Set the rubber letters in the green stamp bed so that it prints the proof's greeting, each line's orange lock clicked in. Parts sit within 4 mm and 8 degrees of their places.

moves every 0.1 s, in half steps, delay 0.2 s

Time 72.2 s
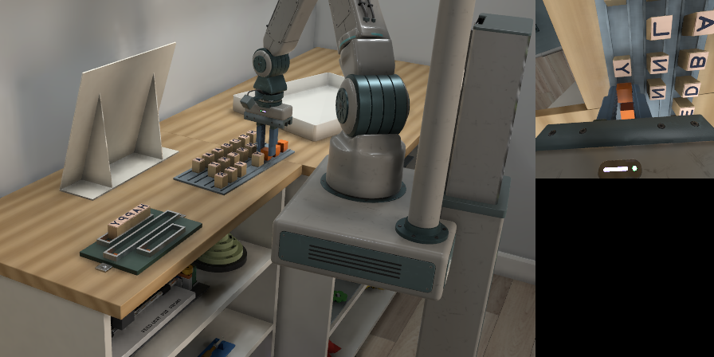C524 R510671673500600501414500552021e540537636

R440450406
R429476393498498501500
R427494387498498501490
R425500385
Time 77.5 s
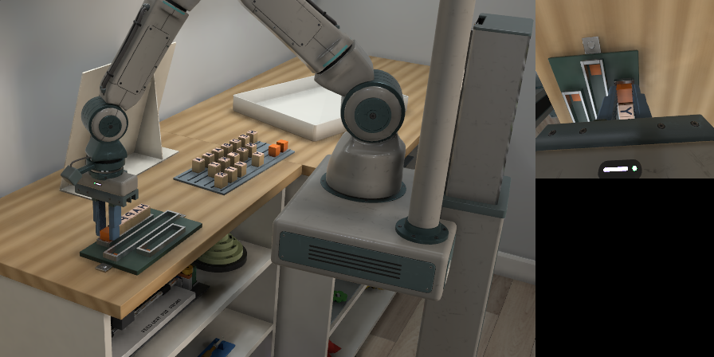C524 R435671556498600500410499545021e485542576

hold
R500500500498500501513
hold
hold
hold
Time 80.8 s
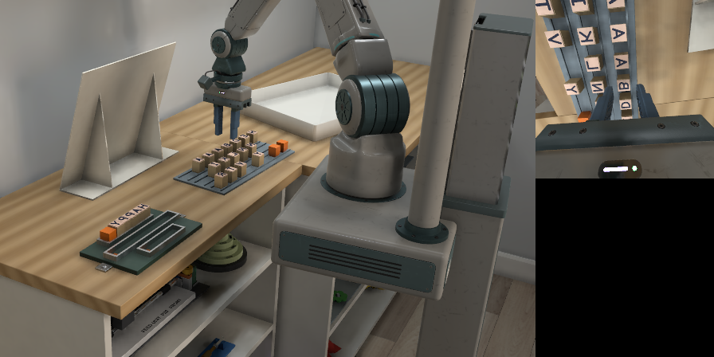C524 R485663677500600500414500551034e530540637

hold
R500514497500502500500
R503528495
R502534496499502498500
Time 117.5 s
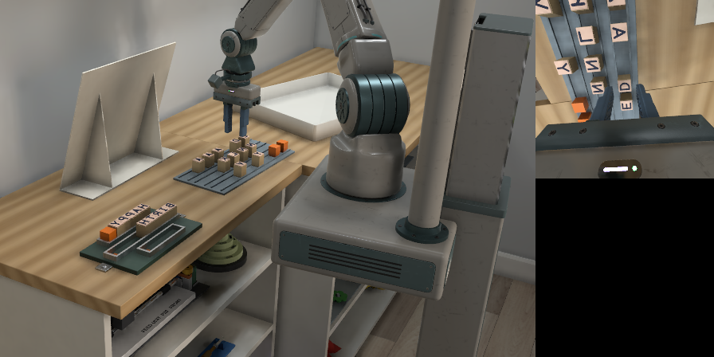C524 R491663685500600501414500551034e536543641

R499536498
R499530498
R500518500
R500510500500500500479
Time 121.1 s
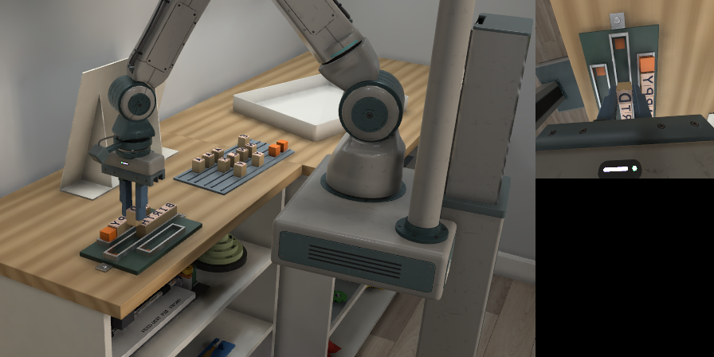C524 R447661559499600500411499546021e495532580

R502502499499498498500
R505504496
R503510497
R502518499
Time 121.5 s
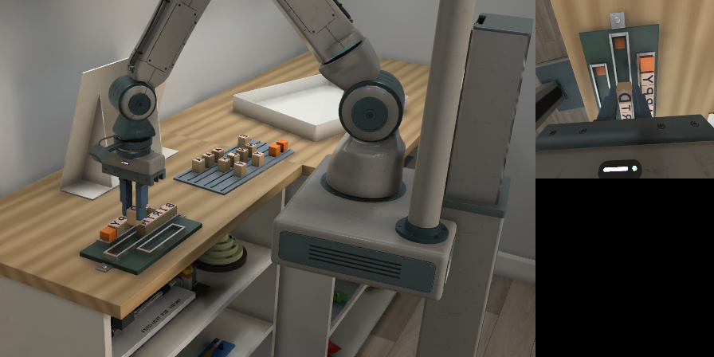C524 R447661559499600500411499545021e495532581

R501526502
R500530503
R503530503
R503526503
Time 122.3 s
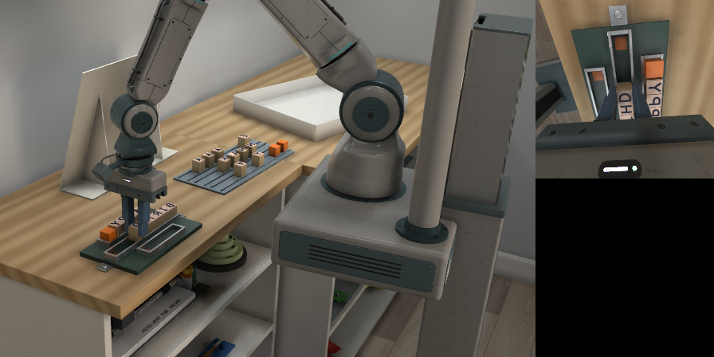C524 R448670559499600499411500545021e490537580

R500502500500500500513
hold
hold
hold
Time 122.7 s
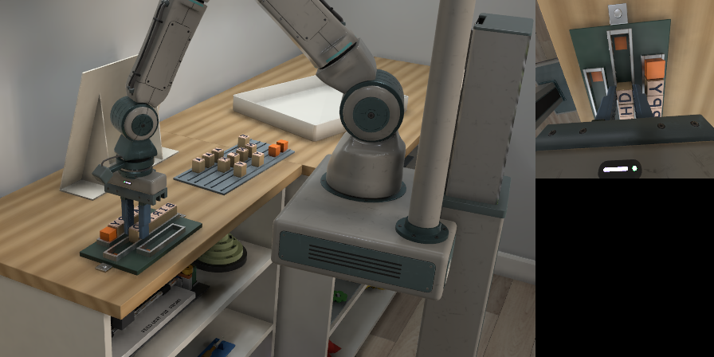C524 R448671559499600500411499545034e489537579

R500494500
R500470500
R502442509
R510430544
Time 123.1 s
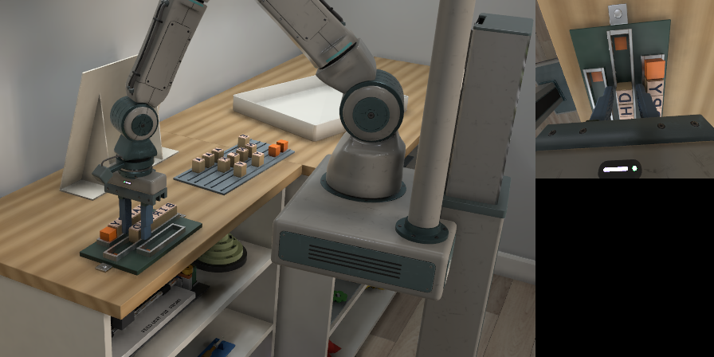C524 R448671559499600500411500545034e489537579

R519438583500502500500
R526462613
R531482625500502500500
R532496629502504499500
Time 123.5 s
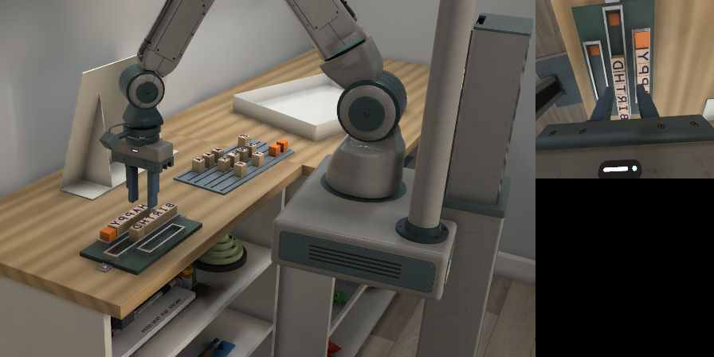C524 R450657571499600500411499546034e500529586

R531498631
R531500631499502498500
R531500631500504500500
R532500632
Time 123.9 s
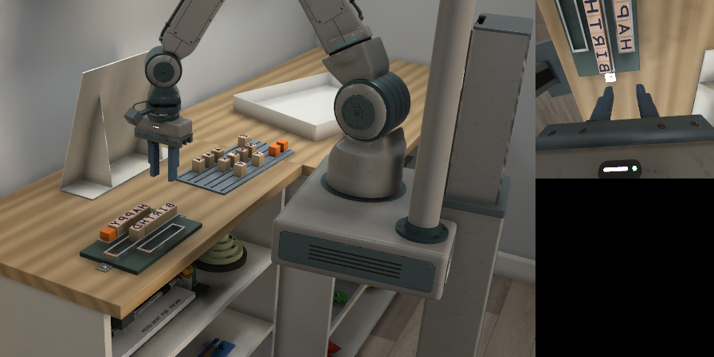C524 R457656598499600500412499547034e508527598

R531500631502504499500
R531502631
R530504626
R527514613501502502500
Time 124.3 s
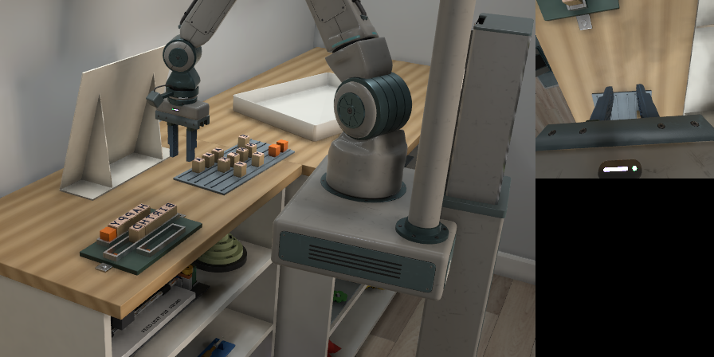C524 R464656626500600500413500550034e516528612

R523526593
R514536561502502499500
R507536530
R502522509
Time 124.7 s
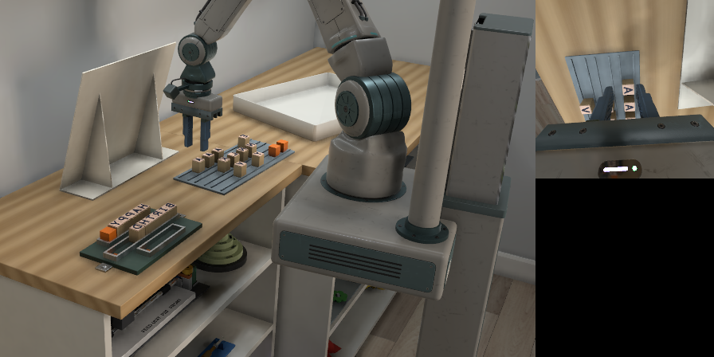C524 R469660648500600500414500551034e521533624

R500508503
hold
hold
R500512500501502502500
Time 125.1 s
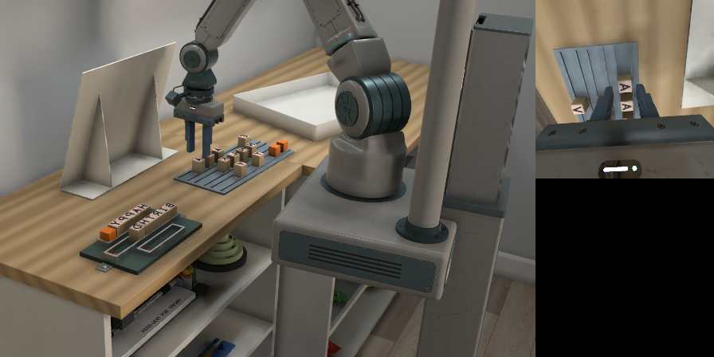C524 R470664650501600501414500551034e519537627

R500526500
R499534498
R499532498
R500524500
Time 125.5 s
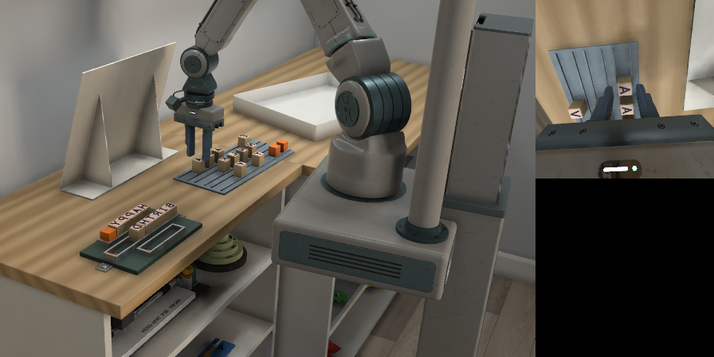C524 R470668650500600501414499552034e518538628

R500514500498500501479
R500506500
hold
hold
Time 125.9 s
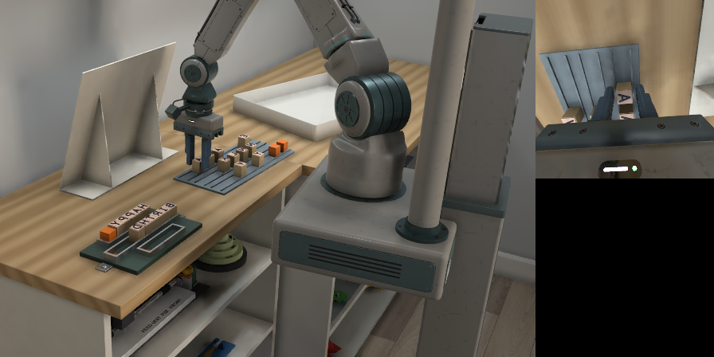C524 R470672650500600501414499552032e516541630

R500494500
R500472500
R499446496
R494426471
R487424441
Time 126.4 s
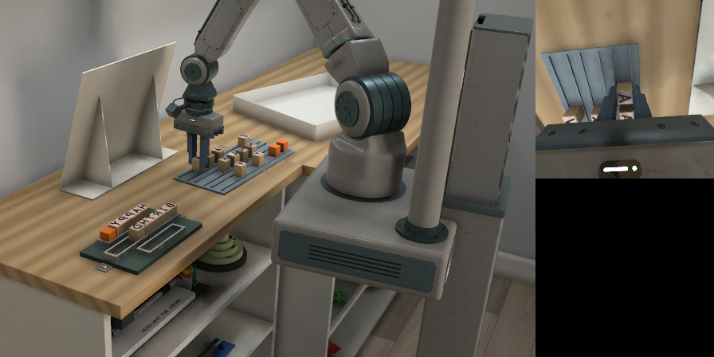C524 R470670650499600500414499552021e517540629

R477446407500498500500
R471472387500496500500
R469490378
R467496376500498500500
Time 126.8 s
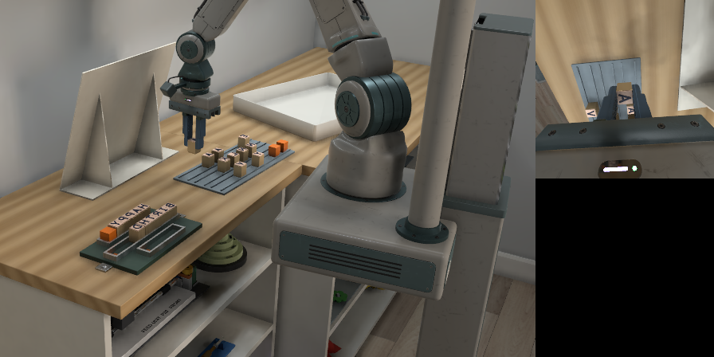C524 R467656639499600501414499552021e521530619

R467500376500496500500
R467500376e469496453
R470502377e469500453
R470500377497498500500e466502450
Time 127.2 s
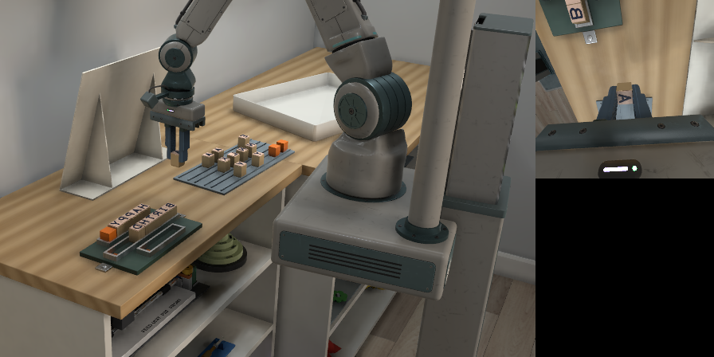C524 R460655613499600501413498549021e514526606

R467500376498496501500
R467500376500496500500
R469502378500496500500
R468504381
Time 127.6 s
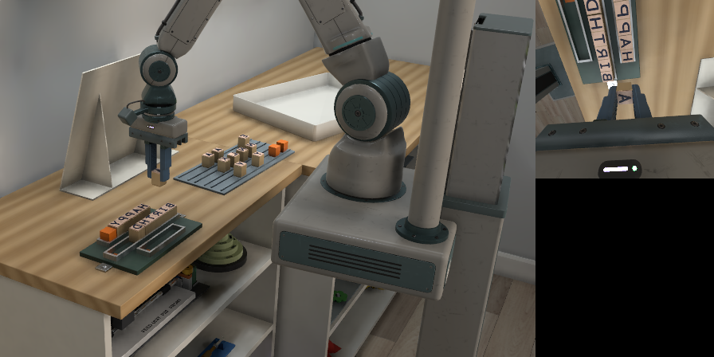C524 R453655587499600501412499548021e507527595

R471510394498498501500
R478518411
R485526442
R492528468
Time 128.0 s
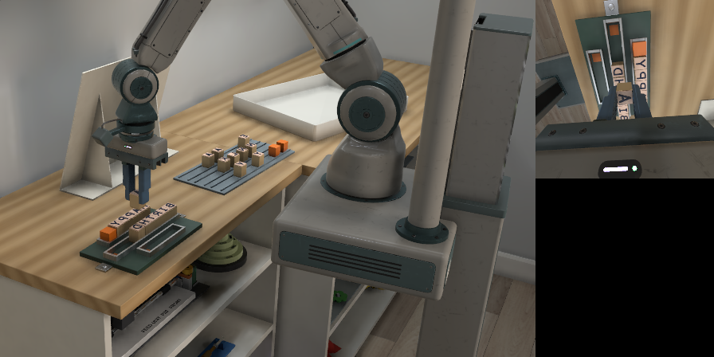C524 R448655564499600501411499546021e499529583

R495520488
hold
hold
hold
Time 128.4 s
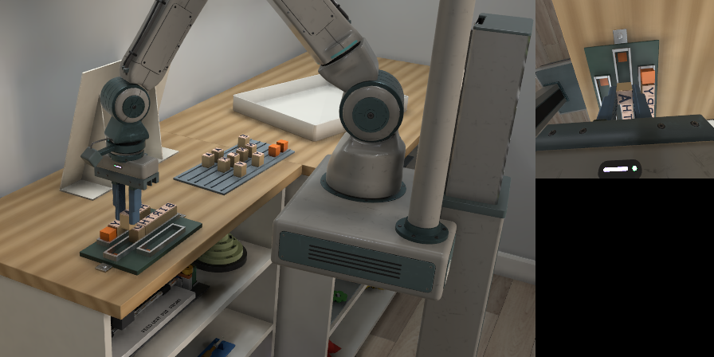C524 R445661553499600500411499546021e494533578

hold
R503510500500498500500
R503522500
R503532500
R501532502
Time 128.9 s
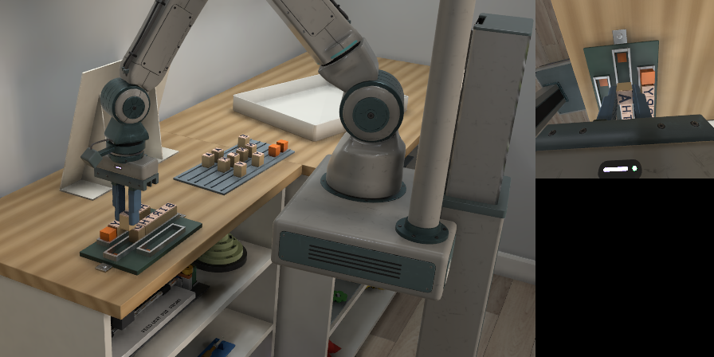C524 R445662553498600500411499545021e493534578

R503528503
R504526505
R501520504
R501514502
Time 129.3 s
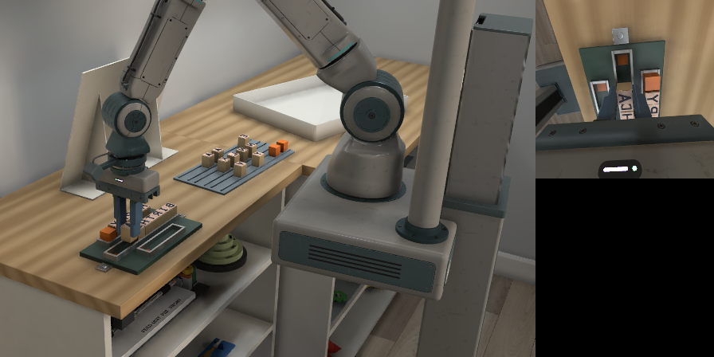C524 R445668553498600500411499545021e490537577

hold
hold
hold
hold
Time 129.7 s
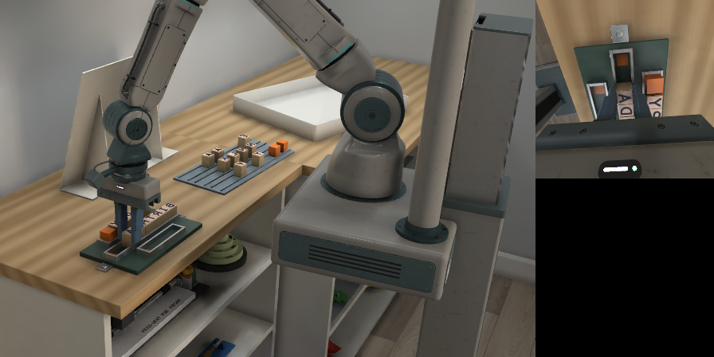C524 R445671554498600500411499545021e488539577

R500500500499500498513
hold
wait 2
R500484500
R501454502
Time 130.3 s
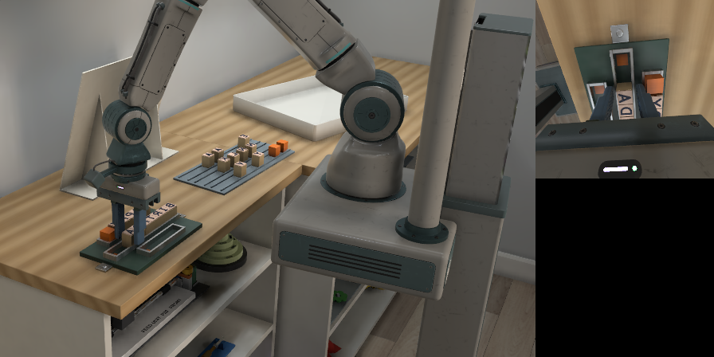C524 R445671554499600499411499545034e488539578

R514434523
R533432561
R550450594500502500500
R559472612
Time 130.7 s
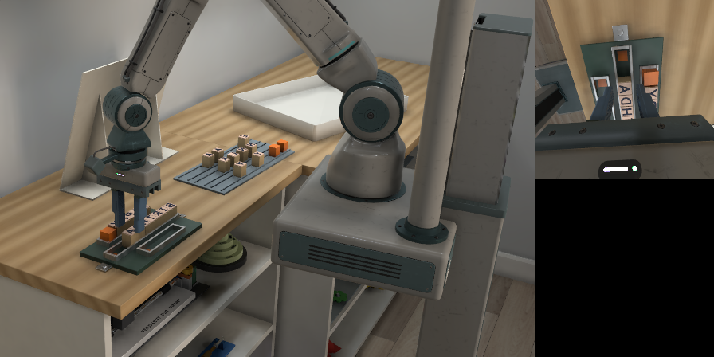C524 R446663555499600499411499545034e493534580

R564490618502502499500
R564498621
R566500620502502499500
R564500621500504500500
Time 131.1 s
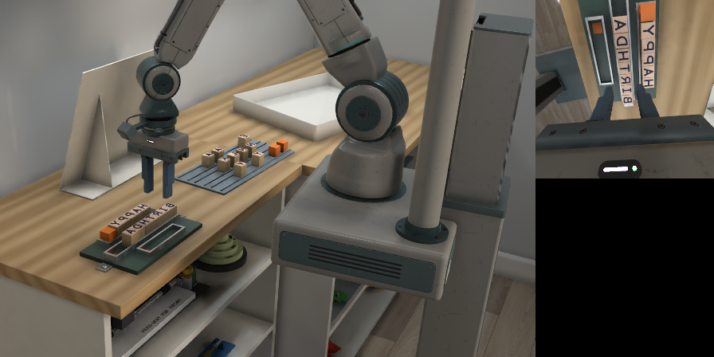C524 R458656578499600500411499546034e507525591

R564498621
R564500621
R566500620502502499500
R566500620502504499500
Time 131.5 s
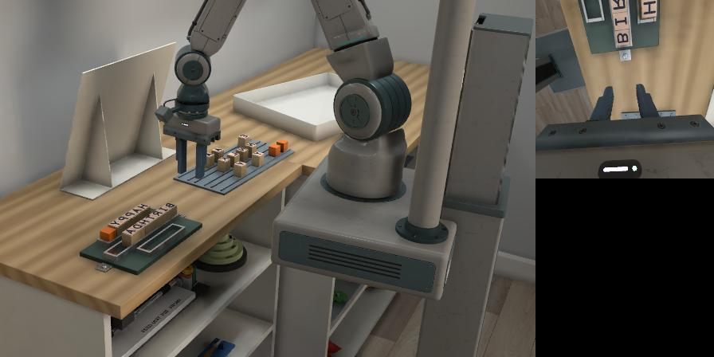C524 R472656603499600500412499548034e518523602

R563498619
R563500619500502500500
R564500621500502500500
R564502621502504499500
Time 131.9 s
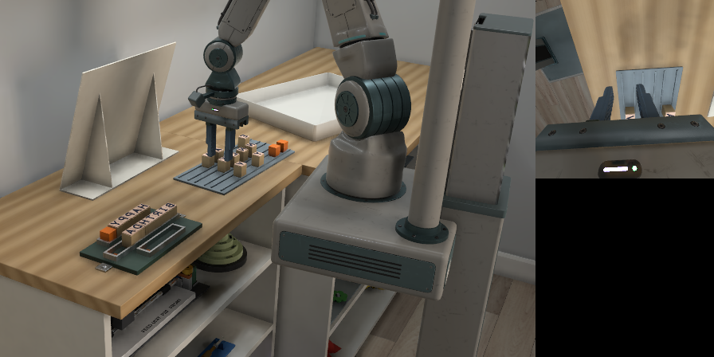C524 R485656629499600500413499549034e529523612

R559508612
R552520597
R539530575
R523538546
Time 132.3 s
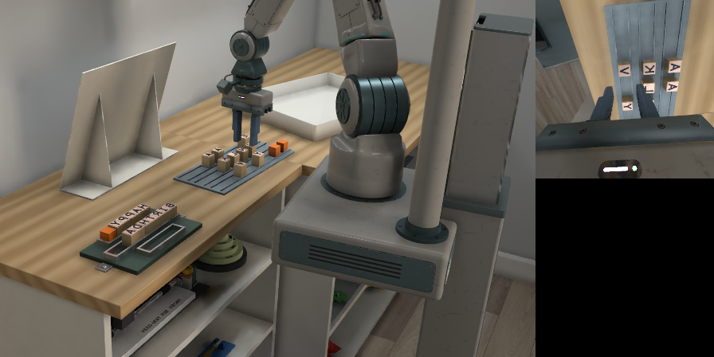C524 R499657654500600501414499551034e540526623

R508532519
hold
hold
hold
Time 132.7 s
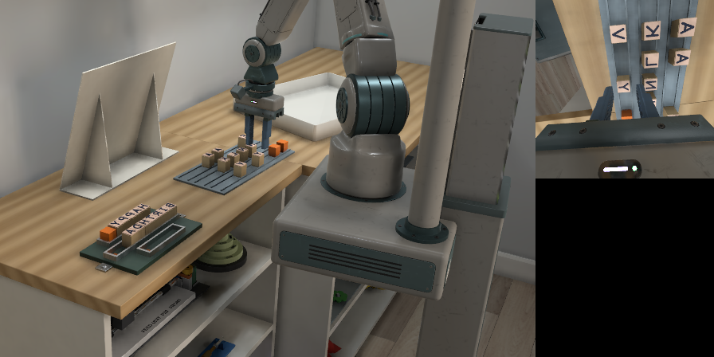C524 R505664665500600501414500551034e542532632

R500500500
R500504500
R503514497500502500500
R503528497500504500500
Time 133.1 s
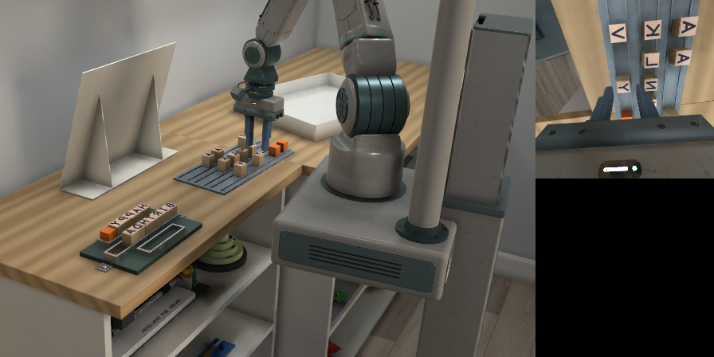C524 R505664665500600501414499551034e541532632

R503534497
R502532499
R500522500
R500514500500500500479
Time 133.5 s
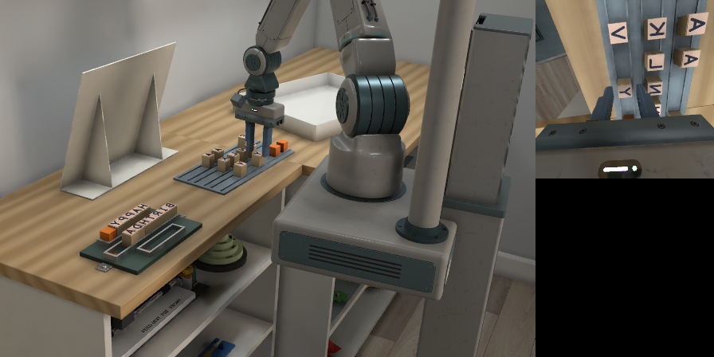C524 R505669664500600501415499552034e539535634

R500506500
hold
hold
R500496500
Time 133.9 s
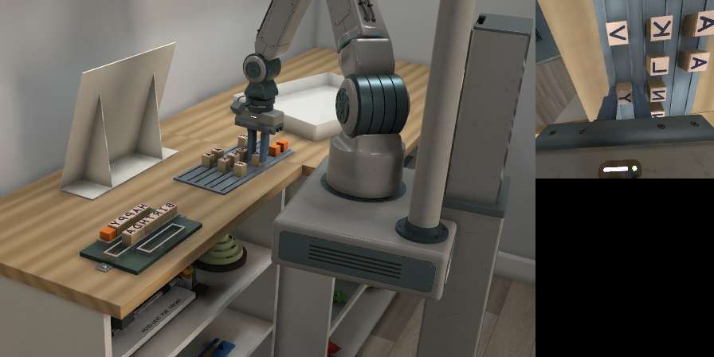C524 R505672664500600501415499552021e538537636

R500472500
R497444497500500500490
R484424472
R469424440
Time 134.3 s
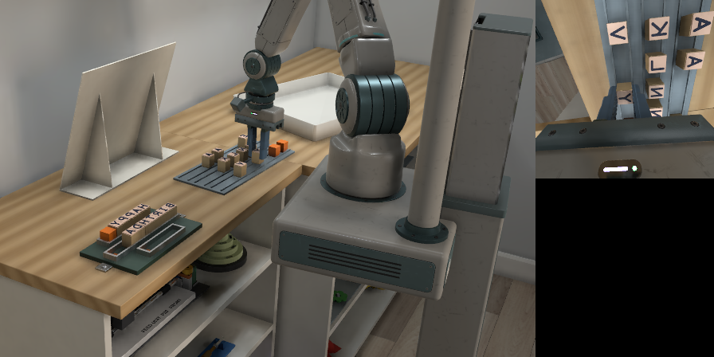C524 R505670664500600501415500552021e539536635

R453446412
R443474394498498501500
R437492386
R437498383499496498500
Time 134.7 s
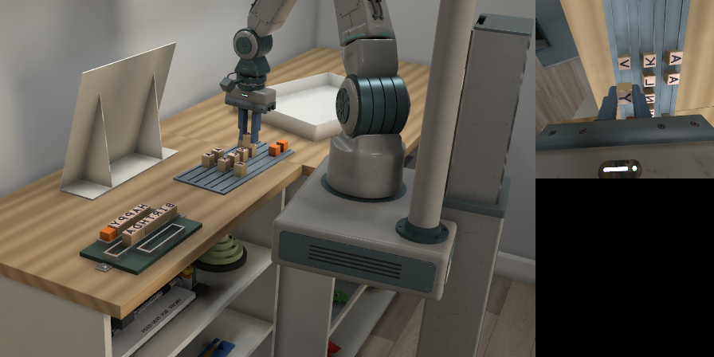C524 R498655650500600501415499552021e540525622

R437500383
R438500385
R439500386498498501500
R438500385498496501500
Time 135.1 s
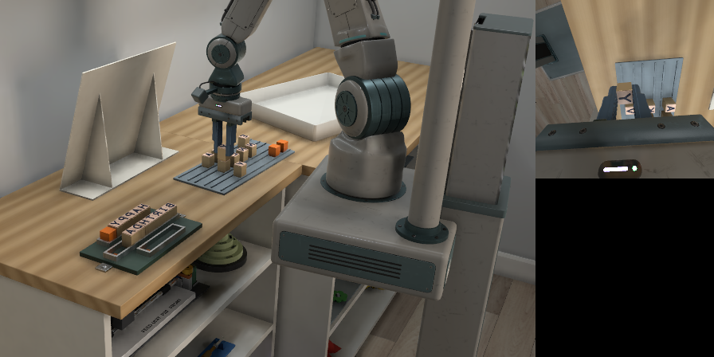C524 R486655629500600501414500550021e530522611

R438500385
R437500383498498501500
R438500385498498501500
R437500386500496500500
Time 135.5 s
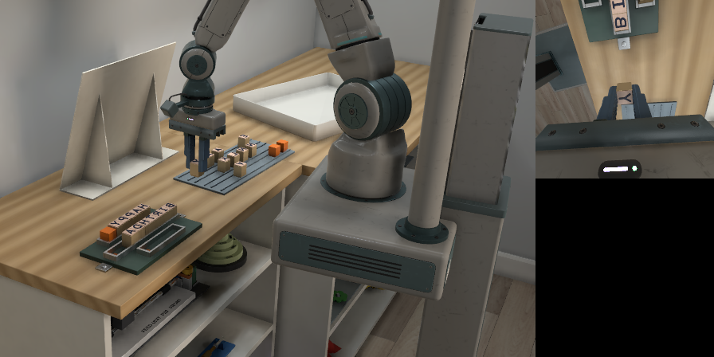C524 R471655602499600501413499549021e520522601

R437500386
R435502385498498501500
R438502385498498501500
R441502388
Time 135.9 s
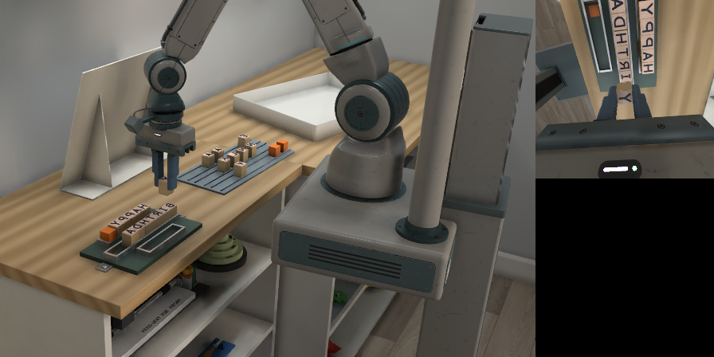C524 R457655577499600500412499547021e509524591

R444510398498498501500e450532461
R452518415498498501500e452534467
R470528445
R483530470
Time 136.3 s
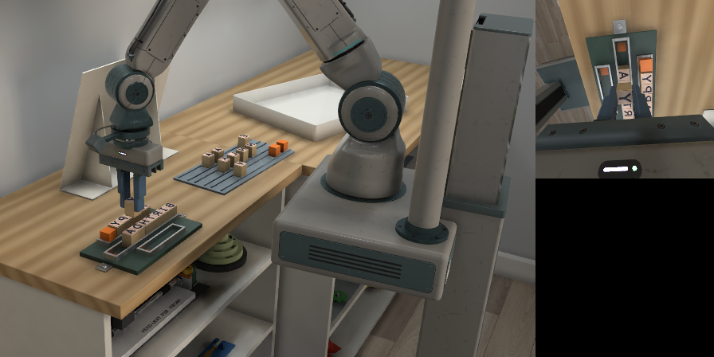C524 R445656554499600500411499546021e498530581

R493520488
hold
hold
hold
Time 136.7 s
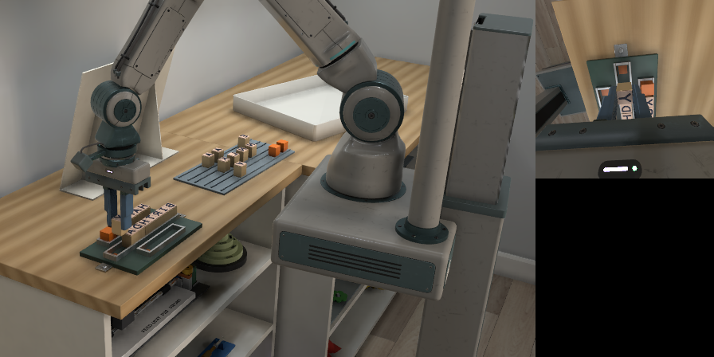C524 R442661548499600499411499546021e491535577

hold
hold
R503510500502498499500
R504522499
R503530500
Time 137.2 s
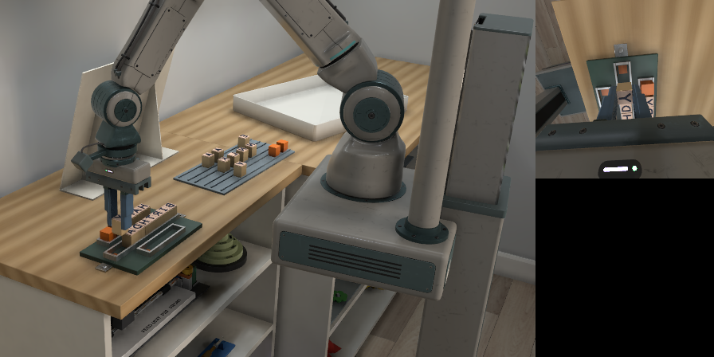C524 R442661548499600499411499546021e491535577

R501532502501500502500
R503528503
R503526503
R503520503
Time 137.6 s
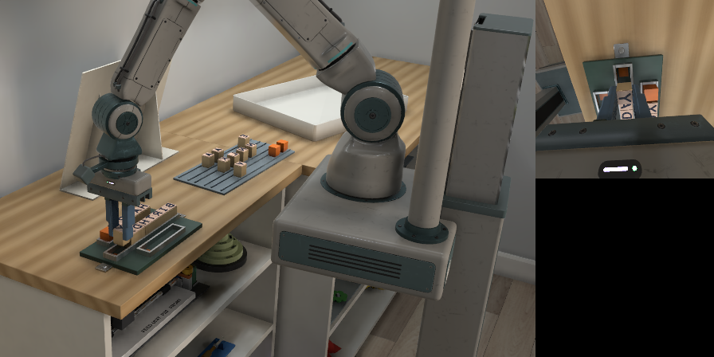C524 R442668549499600500411499545021e488538576

R501514502
R500506500
R500502500
hold
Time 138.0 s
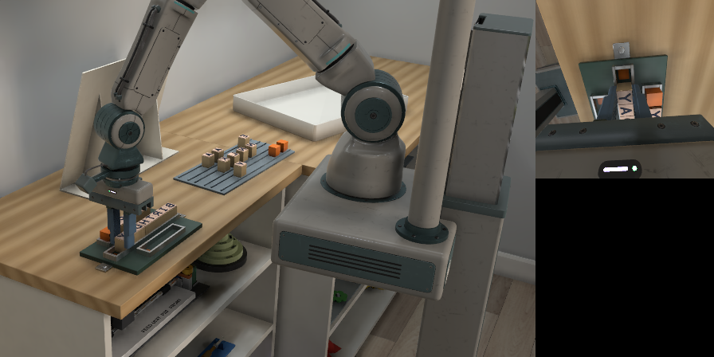C524 R443671549499600501411499545021e486540575

hold
R500502500500500500513
hold
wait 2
R500484500
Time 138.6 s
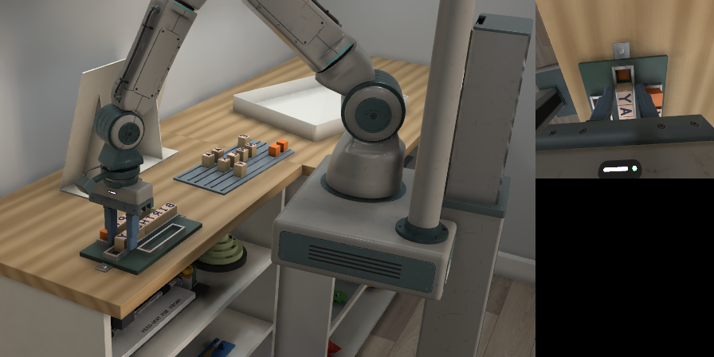C524 R443672549499600501411499545034e486540575

R500454500
R512434521
R533432558
R550448591
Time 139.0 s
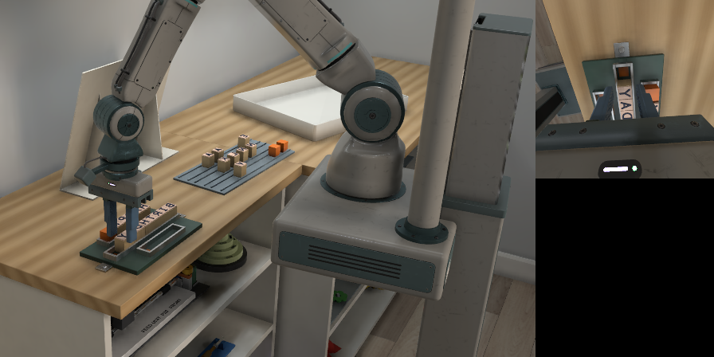C524 R443665549499600501411499545034e488538575

R560470609499502498500
R563490617
R563498617500502500500
R564498618500502500500
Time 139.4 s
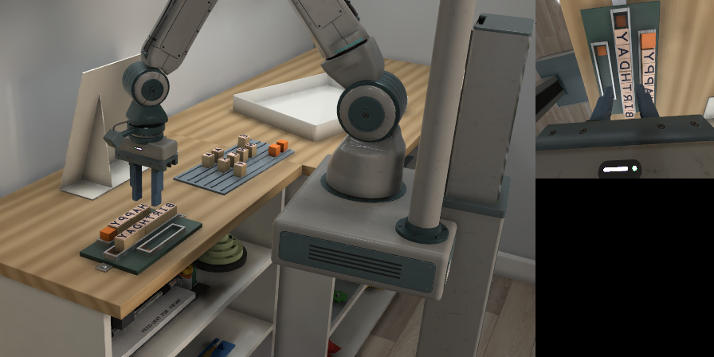C524 R454656569499600500411499546034e502528585

R564498618
R564500618502502499500
R564500618502504499500
R563498617
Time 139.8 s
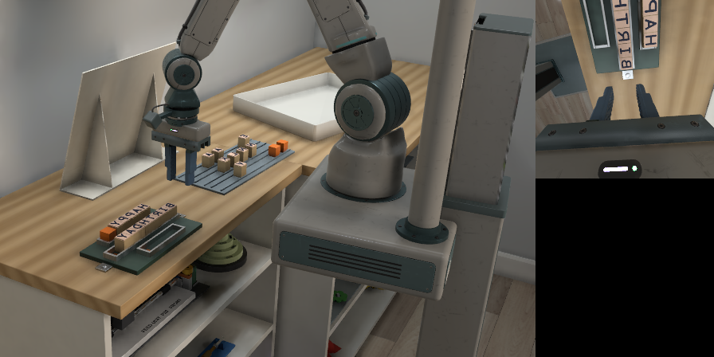C524 R467656594499600500412499547034e513523597

R564498618
R564498618500502500500
R563500617
R563500617502502499500
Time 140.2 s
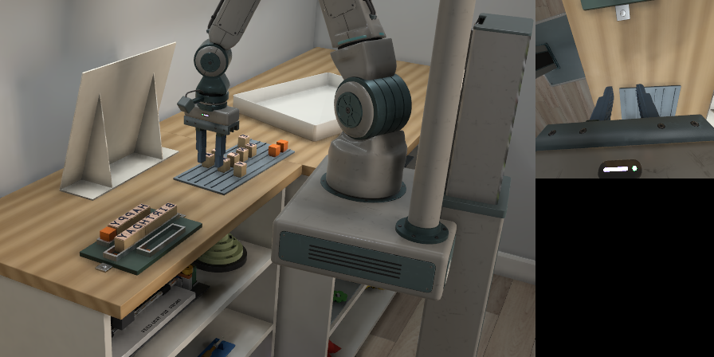C524 R481656619499600500412499548034e524522607

R563500617502502499500
R564500618
R564500618500502500500
R564500618
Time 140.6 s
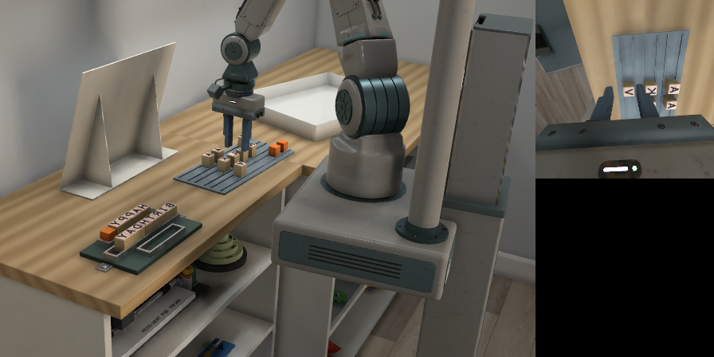C524 R494656643500600501413499549034e535524617

R562500618503504500500
R558508610
R551518596
R539530572
